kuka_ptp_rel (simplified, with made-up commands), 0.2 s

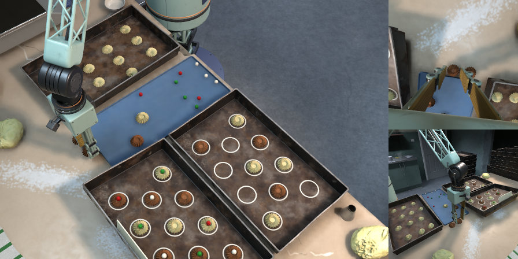R joints 92 55 88 0 38 28, -1 -879 908, 0 0 -100, -86 50 0, 48. Torso joints 222. Base. Camera 534 -1454 2111, -16 52 -84, 95 31 1

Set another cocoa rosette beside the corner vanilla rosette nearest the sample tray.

PTP_REL {A1 -0.01, A2 0.61, A3 -0.10, A4 -0.01, A5 -0.49, A6 0.02}
